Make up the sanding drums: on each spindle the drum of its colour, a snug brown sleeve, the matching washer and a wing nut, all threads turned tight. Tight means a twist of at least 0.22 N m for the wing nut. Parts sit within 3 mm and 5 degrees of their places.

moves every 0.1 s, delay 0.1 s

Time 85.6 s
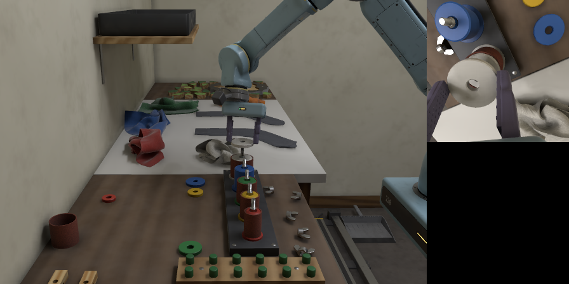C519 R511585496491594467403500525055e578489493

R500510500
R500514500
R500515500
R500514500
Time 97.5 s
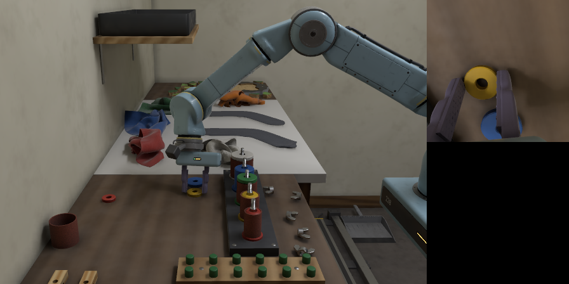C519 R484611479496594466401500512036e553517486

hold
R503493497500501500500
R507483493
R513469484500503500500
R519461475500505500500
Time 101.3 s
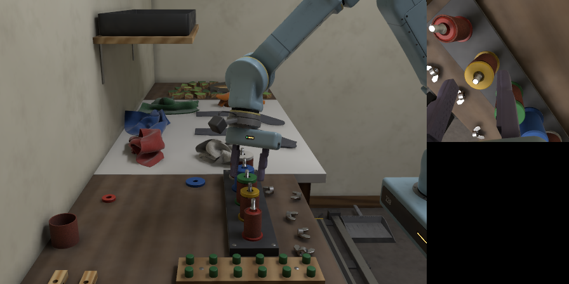C519 R509581445485593468410500543045e582485466

R449484522496520503500
R443499524496523503500
R440512526496524504500
R440519526496523505500
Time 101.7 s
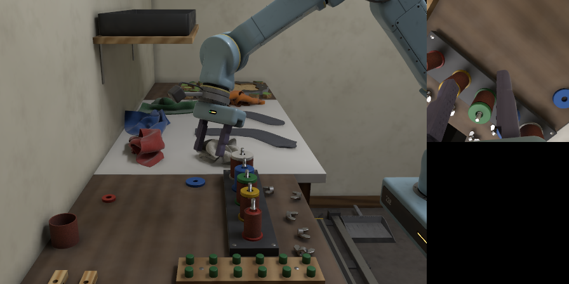C519 R486576454472591469427500568045e572494466

R441524526496523505500
R443528526497523505500
R445530525498522505500
R445533525498521505500
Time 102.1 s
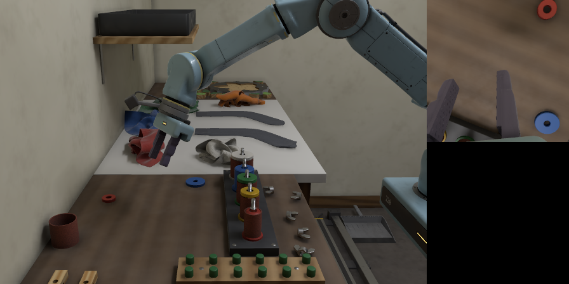C519 R461587465457587477454500589045e556513466

R449534524499520505500
R455533521499518505500
R467527515500513505500
R479519510500508503500
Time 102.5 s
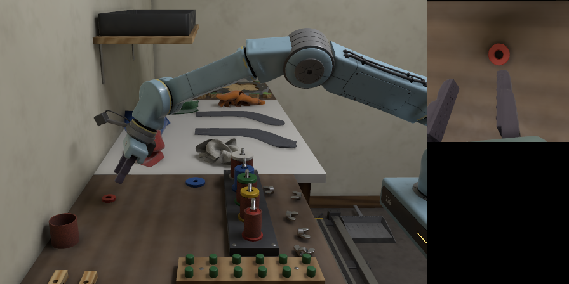C519 R440601474447584489481501598045e545537467

R490508505500504502500
hold
hold
hold
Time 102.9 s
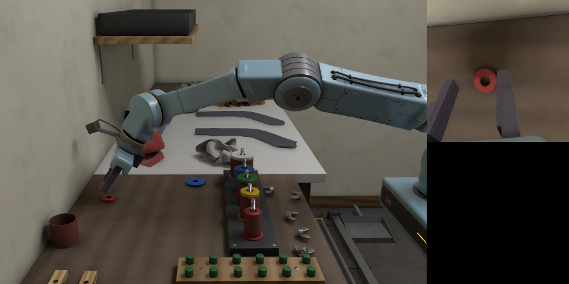C519 R437604476445583492486500599045e543542468

hold
hold
R500505500
R501510499
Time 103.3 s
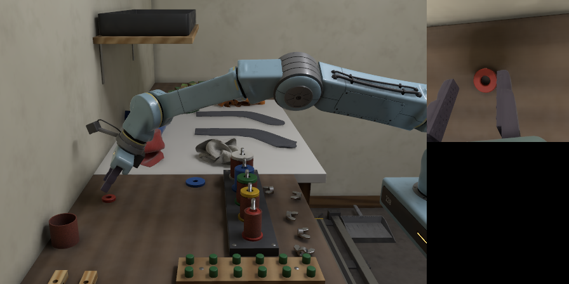C519 R437604476444583492486500599045e543542468

R501516498
R501518497
R501514498
R500506498
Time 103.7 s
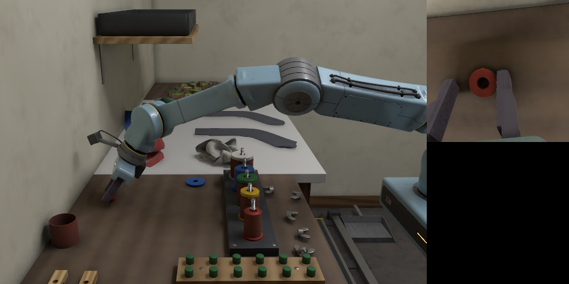C519 R437611475445583492486500599045e543545467

hold
hold
R500500500500500500480
hold
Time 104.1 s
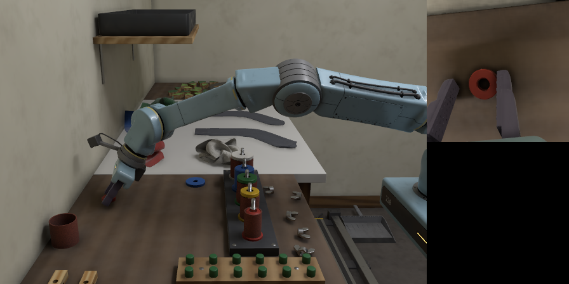C519 R437612475444583492486500599045e543545467

hold
hold
hold
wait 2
R500500500500500500490
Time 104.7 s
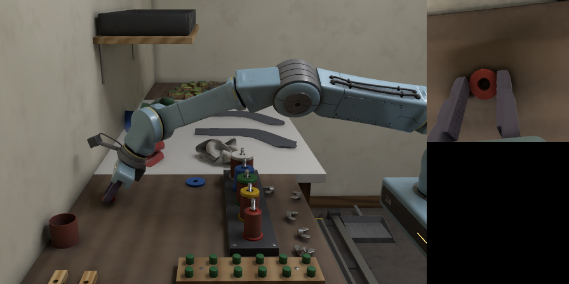C519 R437612475445583492486500599031e543545467

hold
hold
hold
hold
R504493498500499500500
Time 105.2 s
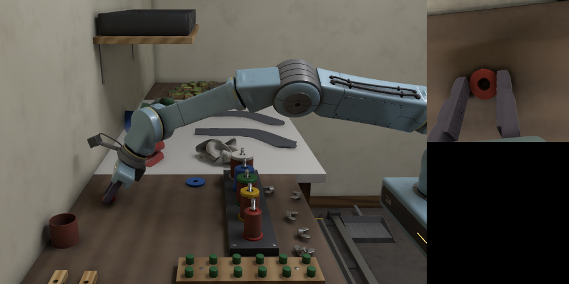C519 R437612475445583492486500599031e543545467

R509485494500497500500
R518474487500493500500
R528469481500489500500
R538468474500485500500
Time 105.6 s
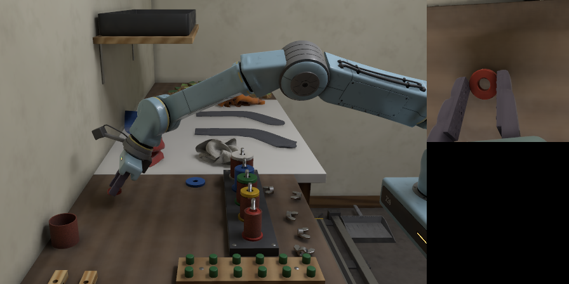C519 R445602470445582487476500597031e548529465

R544472470500483499500
R548476468500481499500
R550479467500480499500
R551482466500480499500e529460512
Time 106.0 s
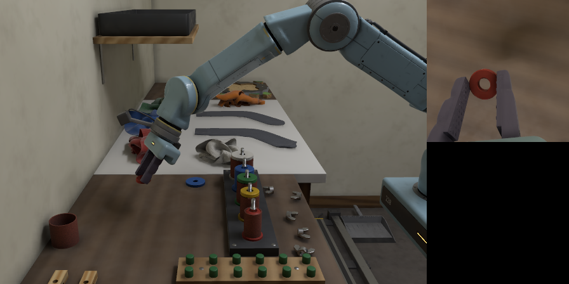C519 R465591457451583473450499587031e560507467

R552484465500480499500e528465512
R552486466499479499500e527470509
R552489466499479499500e525475507
R552492466500479499500
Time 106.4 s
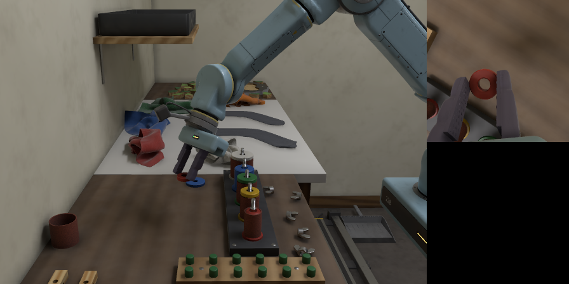C519 R488585442462583459427500568031e572493471

R553494466500479500500
R549499469500481500500
R544503472500483499500
R532506479500487499500
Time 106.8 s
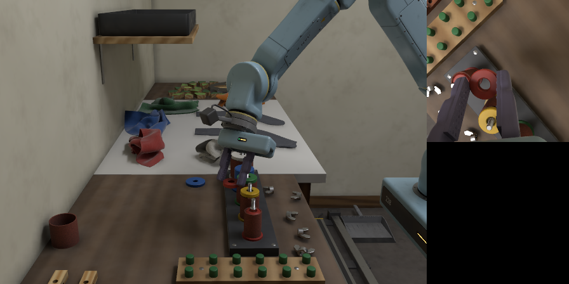C519 R509584428475583450410500544031e580486472

R519506488500492500500
R509505495
hold
R500501500500500499500
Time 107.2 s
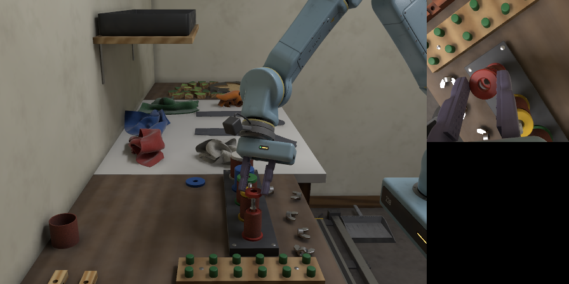C519 R515585425478583448407499538031e581486472

hold
hold
R500502500
R500505500
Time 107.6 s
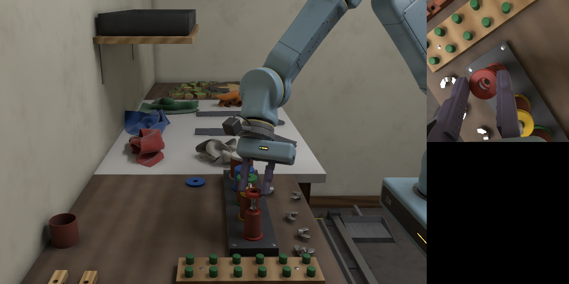C519 R515586425479583448407500537031e581486472

R500509500
R500513500
R500514500
R500513500
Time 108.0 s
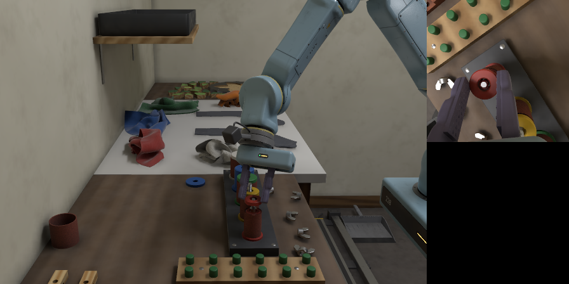C519 R515590425479583448407500538031e578488472

R500509500
R500505500
hold
hold
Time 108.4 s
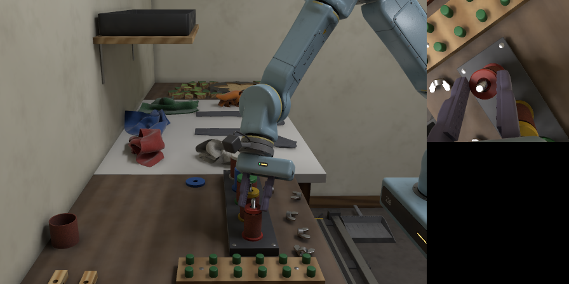C519 R515593425479583448407500538031e576490474

R500501500500500500510
R499501500500500500508
hold
hold
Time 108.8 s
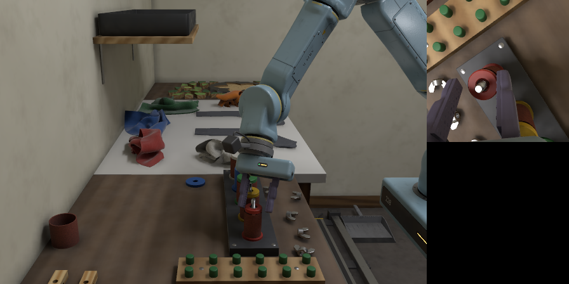C519 R514594425479583448407500538039e575490474

R500499500
R499496501
R499491501
R499482500
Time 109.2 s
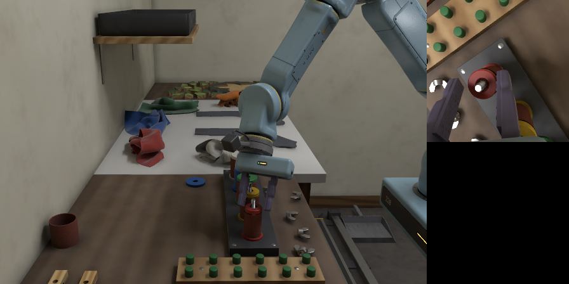C519 R514592425479583448407500538039e577489473

R499475500
R500477500
R500483501
R500491500
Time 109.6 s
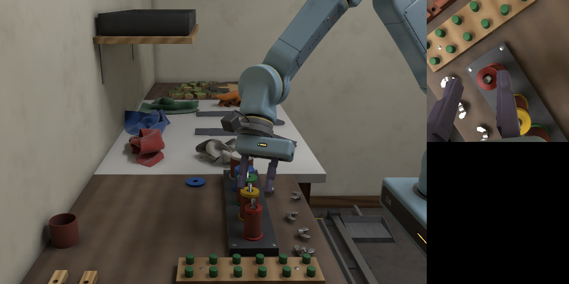C519 R514582425479583448407500538039e582485471

hold
hold
hold
B500504500
B500515500
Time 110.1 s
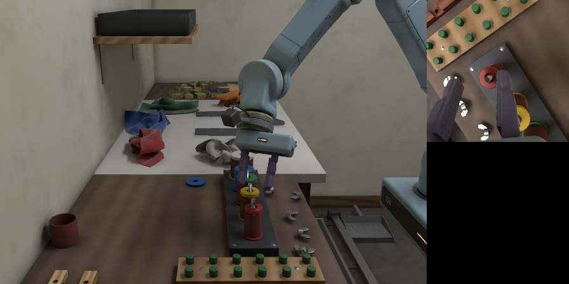C519 R514582425479583448407500537039e583484471

B500530500
B500543500
B500551500
B500553500
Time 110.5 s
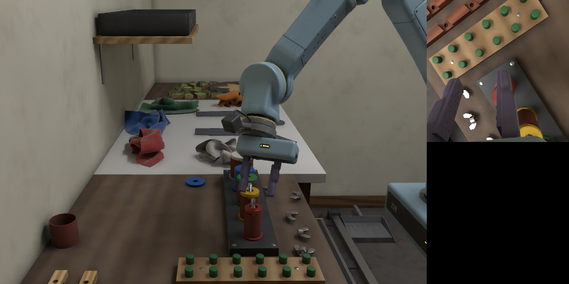C519 R514582414479583448407500537039e583484460

B500548500
B500540500
B500526500
B500511500
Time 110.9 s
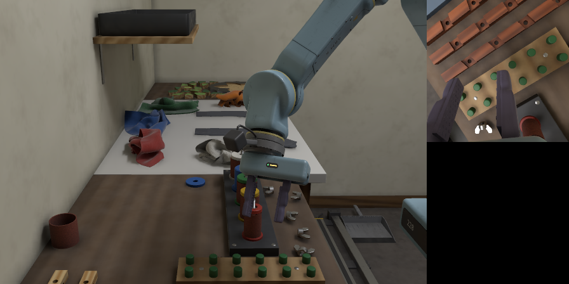C519 R514582392479583448407500537039e583484439

hold
hold
hold
hold
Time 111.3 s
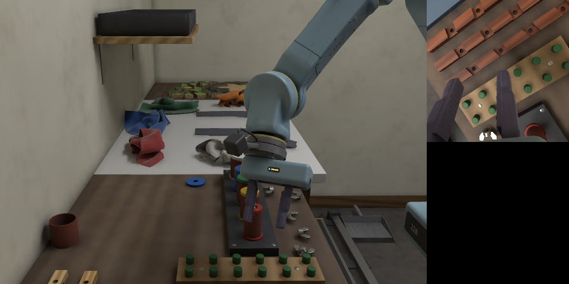C519 R514582390479583448407500538039e583484436

hold
B500504500
B500516500
B500531500
B501540500
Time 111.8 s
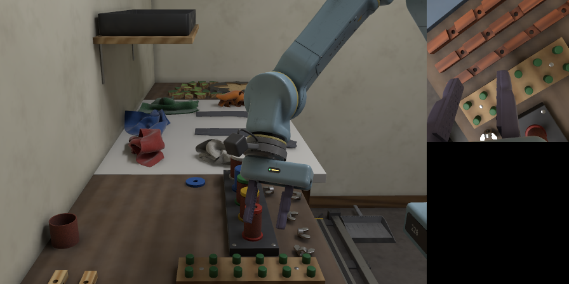C519 R514582388479583448407500538039e583484434

B501537500
B499525500
hold
hold
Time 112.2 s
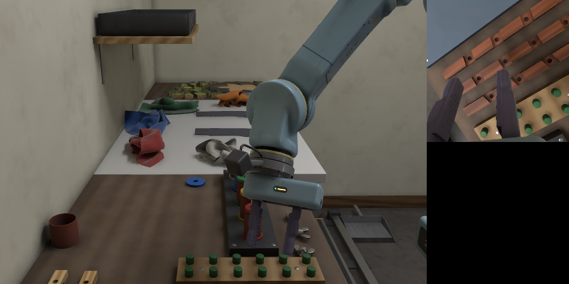C519 R515582371479583448407500537039e583484418

hold
hold
hold
hold
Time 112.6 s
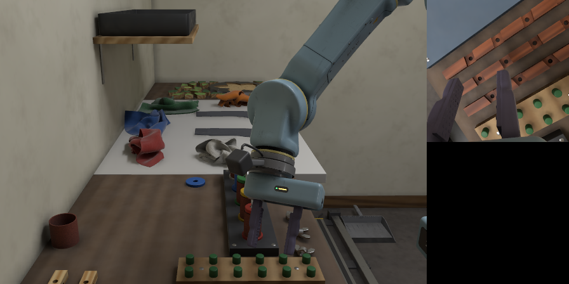C519 R514582373479583448407500537039e583484419

R493498505500503500500
R483497511499508500500
R470498521499514501500
R458500529499520501523
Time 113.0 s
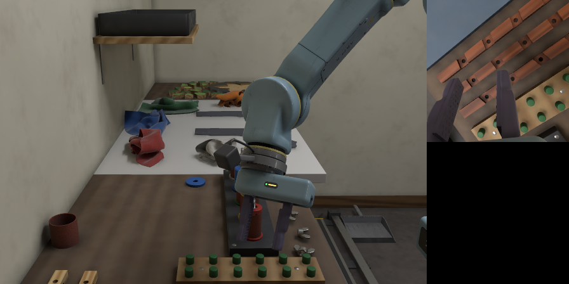C519 R507581377473582450412500548039e582486419

R450503535498524501500
R447505537498526502500
R447506538498526502500
R446507538499526502500
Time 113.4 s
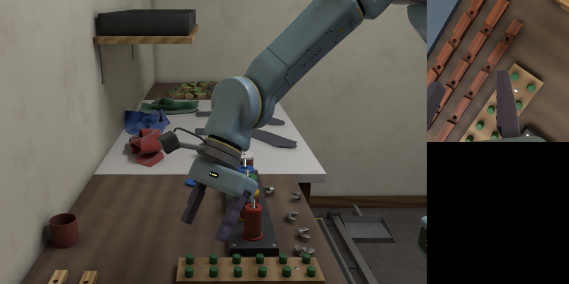C519 R485583393455581462436501577062e573492418

R446509539499526502500
R446510539499526503500
R447510540500526503500
R449510539500526502500
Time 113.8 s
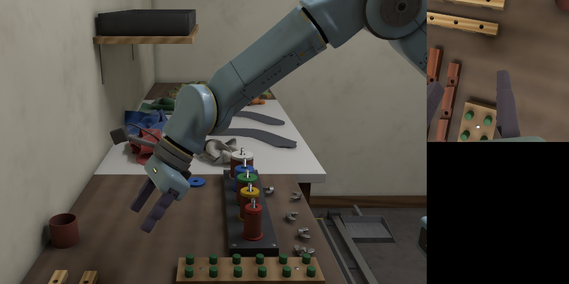C519 R461587410441579481470500595062e562506412

R449511538500526503500
R451511537500524503500
R458510531500521503500
R465509526501517502500
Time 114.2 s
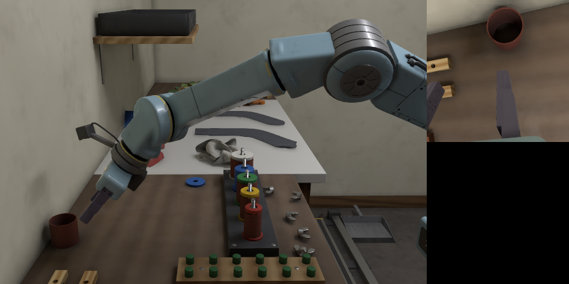C519 R441591426436577503505500600062e550529406

R469509522501515502500
R475509519500513502500
R483508513500509501500
R491505507
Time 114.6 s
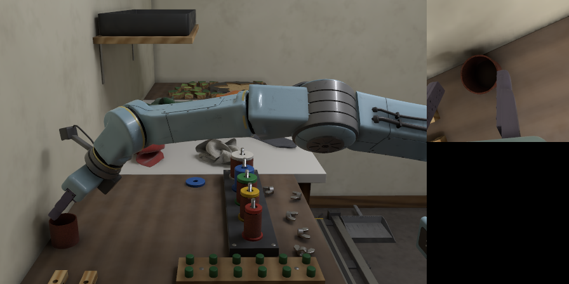C519 R430595433437576515524500597062e543549412

hold
R500499500500501501500
hold
hold
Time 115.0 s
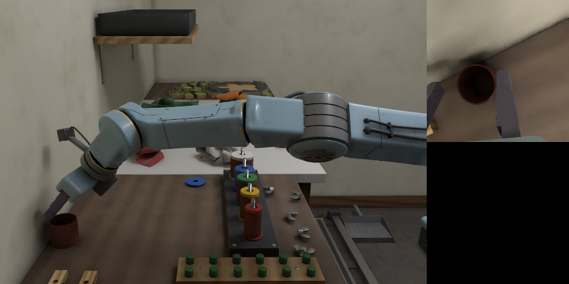C519 R429596434436575516525500597062e542550413

R500503499
R500507499
R499512498
R499515498
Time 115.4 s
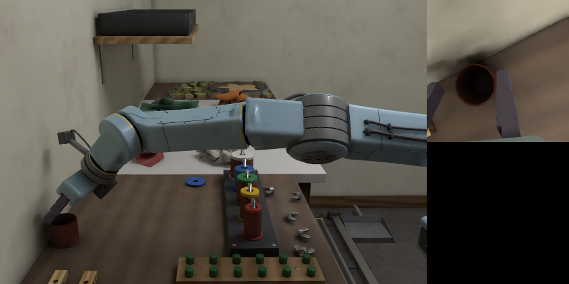C519 R429598433436575516525500597062e542552413

R499515498
R499513498
R499508498
R500504498
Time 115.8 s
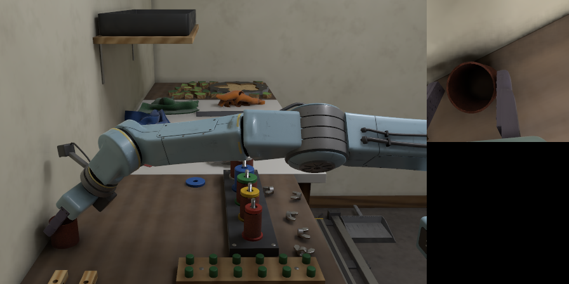C519 R429604433436575516525500597062e542555413

hold
hold
hold
R500500500500500500480
hold
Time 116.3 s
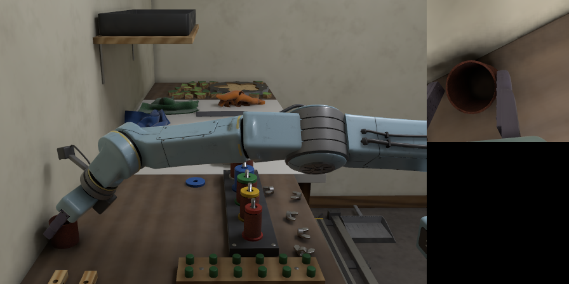C519 R429604432436575516525500597062e542555413

hold
hold
hold
hold
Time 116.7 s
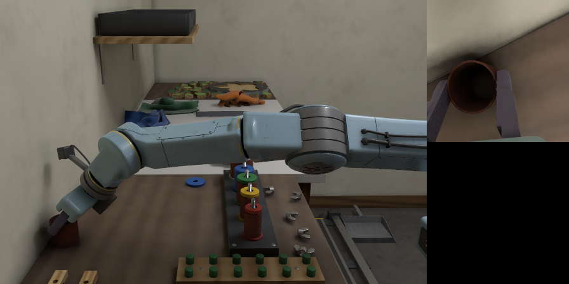C519 R429604432436575516525500597049e542555412

R500500501500500500490
hold
hold
hold
